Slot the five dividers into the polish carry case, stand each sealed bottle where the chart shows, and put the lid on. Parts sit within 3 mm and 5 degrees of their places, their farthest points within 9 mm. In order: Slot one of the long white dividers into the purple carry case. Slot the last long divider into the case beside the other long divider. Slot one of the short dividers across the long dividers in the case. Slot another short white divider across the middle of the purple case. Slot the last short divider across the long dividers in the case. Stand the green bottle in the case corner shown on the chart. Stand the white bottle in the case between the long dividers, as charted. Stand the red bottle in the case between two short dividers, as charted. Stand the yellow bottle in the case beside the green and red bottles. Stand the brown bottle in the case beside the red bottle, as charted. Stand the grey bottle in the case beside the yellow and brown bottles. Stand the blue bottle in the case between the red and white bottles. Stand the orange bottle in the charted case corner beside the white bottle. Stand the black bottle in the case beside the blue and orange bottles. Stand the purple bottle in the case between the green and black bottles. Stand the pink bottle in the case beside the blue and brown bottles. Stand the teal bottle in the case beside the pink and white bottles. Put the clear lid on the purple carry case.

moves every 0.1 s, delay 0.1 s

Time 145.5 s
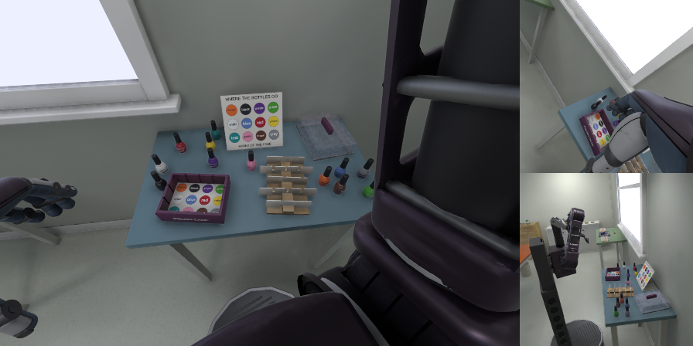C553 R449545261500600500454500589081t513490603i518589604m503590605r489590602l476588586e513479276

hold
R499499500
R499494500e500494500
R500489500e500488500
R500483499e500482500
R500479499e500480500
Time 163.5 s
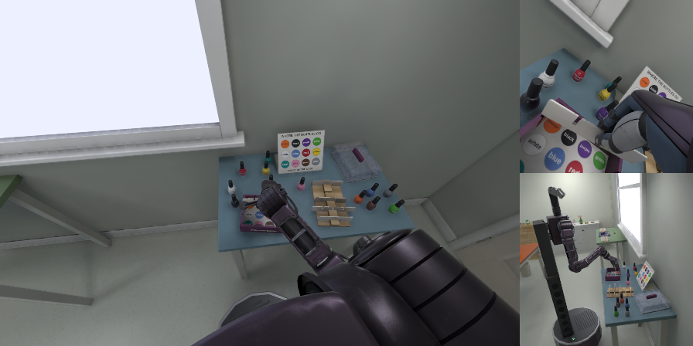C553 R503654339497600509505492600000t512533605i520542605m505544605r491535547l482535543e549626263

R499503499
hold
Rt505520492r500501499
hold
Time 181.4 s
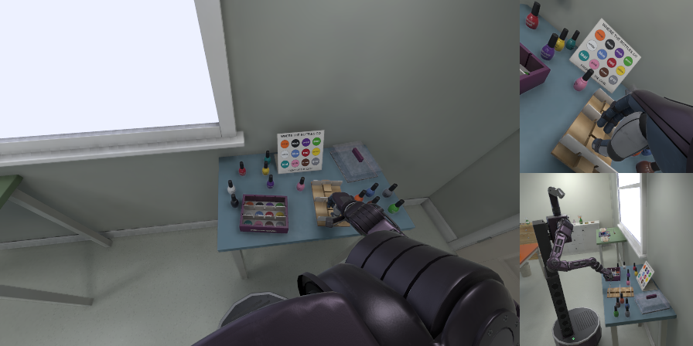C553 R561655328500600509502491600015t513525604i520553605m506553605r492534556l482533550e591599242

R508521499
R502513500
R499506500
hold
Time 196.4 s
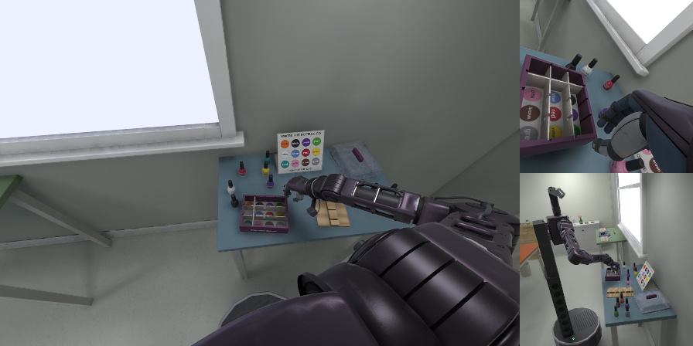C553 R528653340494600507430490571015t513526604i520553605m505553606r492534555l482533550e595586282

R533498505500520499500
R533498505500520499500
R533499506500520499500
R533499506500520499500
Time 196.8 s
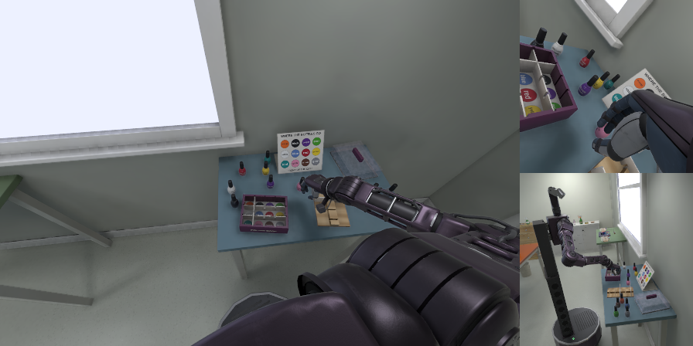C553 R542652343496600508453490588015t513526604i520553605m505553606r492534555l482533550e597588272

R533500506500520500500
R533503506500520500500
R533507506499520499500
R528512505499518499500
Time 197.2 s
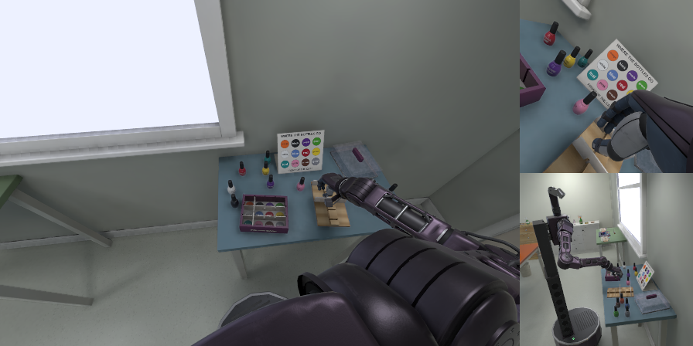C553 R556653345498600509480491597015t513526604i520553605m505553606r492534555l482533550e596592264

R523520504500517499500
R515523503500513500500
R506520501500507500500
R501513501500503499500
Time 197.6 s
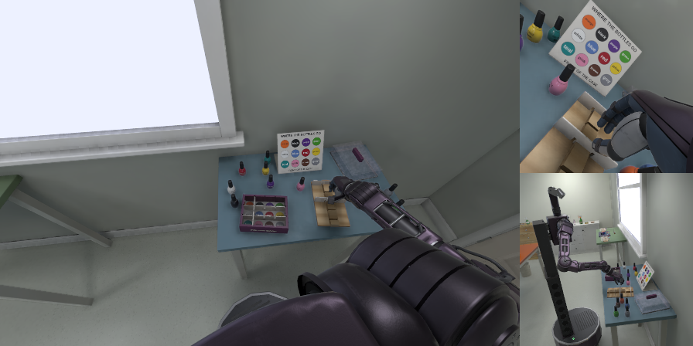C553 R566659347500600508501492600015t513526604i520553605m505553606r492534555l482533550e591600260

hold
R499501500
hold
hold
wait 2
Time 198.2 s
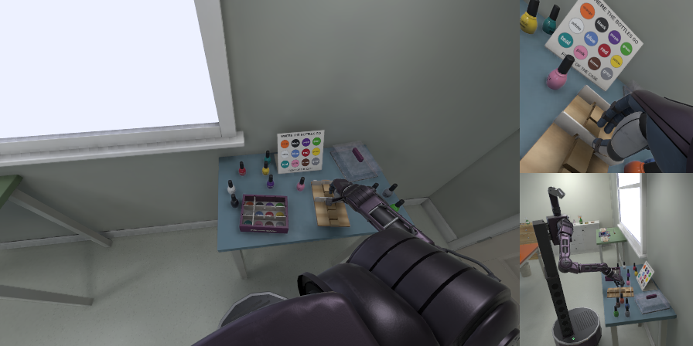C553 R567663347501600508506492599015t513526604i520553605m505553606r492534555l482533550e589602260

hold
R499500501
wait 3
R499506500
R499512500
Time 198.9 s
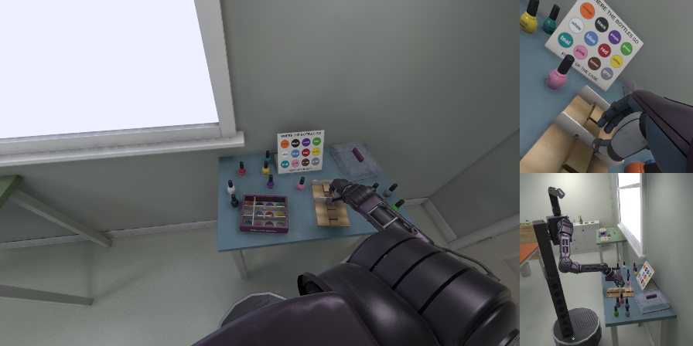C553 R567663348501600508506492599015t513526604i520553605m505553606r492534555l482533550e589602260

R499515500
R499514500
R499509500
hold
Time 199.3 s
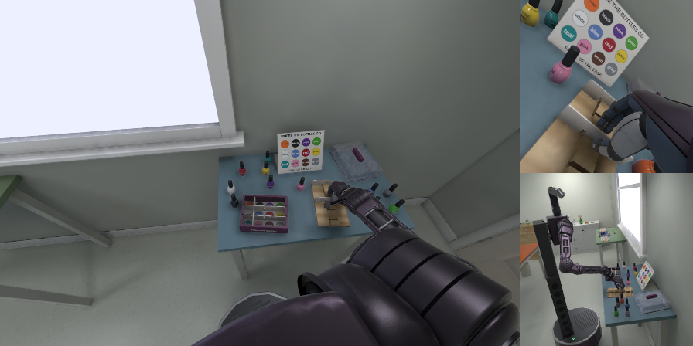C553 R567669348501600508506492600015t513526604i520553605m505553606r492534555l482533550e587605261

hold
Rt500504500i500495500m500494500
R499500500
Rt500504500i500495500m500494500
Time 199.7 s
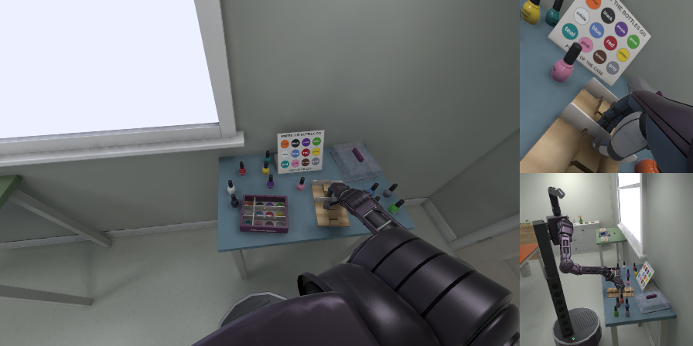C553 R567670348501600508506492599011t513527604i520551606m505550606r492534555l482533550e586605261

Rt500504500i500495500m500494499
Rt500504500i500495500m500494499
Rt500504500i500494500m500496500
Rt500503499i500498499m500498499
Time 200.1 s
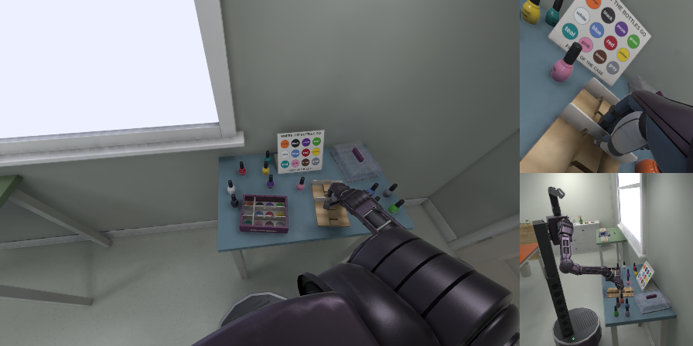C553 R567670348501600508506492599002t513530605i520546606m505545606r492534555l482533550e586605261

Rt501510496i499496498m500495497r500500498l500500498
Rt502517493i498494496m499492495l501500498
Rt502517493i498493497m499492495r500500497
R499498500t502517493i498492497m499491495l501501498
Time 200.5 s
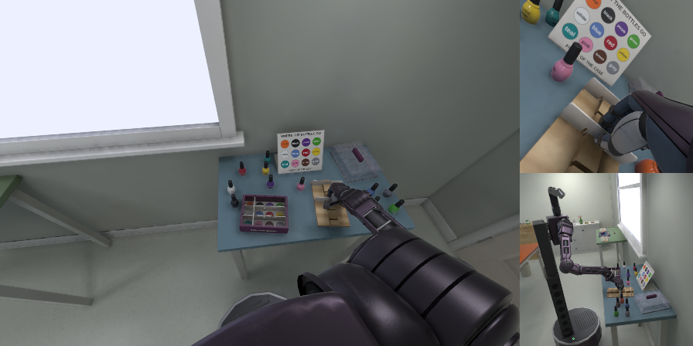C553 R567670348501600508506492599000t513532604i520544605m505544605r492534554l482533549e586605261

R499494500r500500498
R499490500r500500498l500500498
R499486500r500500498l500500498
R499483500500499501500
